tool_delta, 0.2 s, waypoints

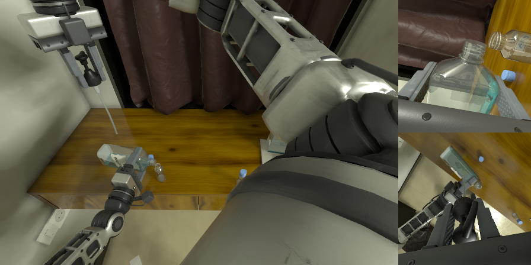R -236 177 345, 0 100 0, 63 0 78, 30. L -198 473 345, 17 0 99, 0 100 0, 79. Base. Head -48 45. Camera 1338, 0 71 71, 100 0 0

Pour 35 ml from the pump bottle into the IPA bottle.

R500500500500500500490 L501499500500500504494 B500500500
